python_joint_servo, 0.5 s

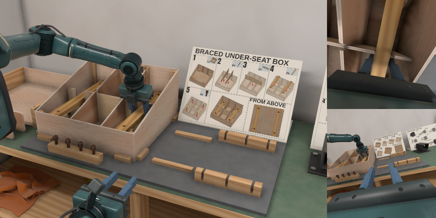R joints 17 51 -61 125 -76 -10 -64, 385 -29 182, 58 82 0, 82 -58 0, 40. L joints 71 67 -85 87 69 -73 79, 494 465 103, 15 20 -97, 82 -58 1, 43. Torso joints 502. Base. Camera 331 -756 723, 18 88 -44, 98 -20 1
right.servo_j([0.305, 0.896, -1.068, 2.175, -1.334, -0.175, -1.123])
right.gripper.move(0.040)
left.servo_j([1.243, 1.172, -1.488, 1.521, 1.199, -1.279, 1.381])
left.gripper.move(0.043)
torso.move(0.502)
base.move(0.000, 0.000, 0.000)

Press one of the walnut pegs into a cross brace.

right.servo_j([0.304, 0.896, -1.068, 2.175, -1.335, -0.175, -1.122])
left.servo_j([1.268, 1.180, -1.471, 1.532, 1.217, -1.324, 1.367])
left.gripper.move(0.054)
